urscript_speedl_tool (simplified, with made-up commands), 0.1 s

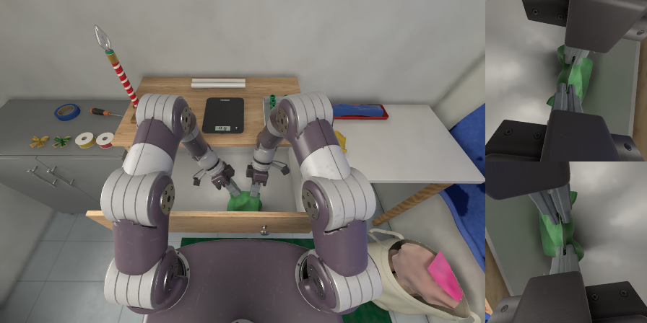R 44 713 349, -17 91 -39, -1 39 92, 3. L -24 712 352, 55 78 -31, 0 -38 -93, 4. Base. Head 0 55. Camera 783, 0 82 57, 100 0 0

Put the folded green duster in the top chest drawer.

right: speedl(in_tool([-0.003, 0.025, -0.002, -0.06, 0.00, -0.01]), a=5)
right: rq_move(255)
left: speedl(in_tool([0.005, -0.025, 0.001, 0.02, -0.02, 0.01]), a=5)
left: rq_move(239)
set_base([0.000, 0.000, 0.00])
set_head([0.00, 0.00])
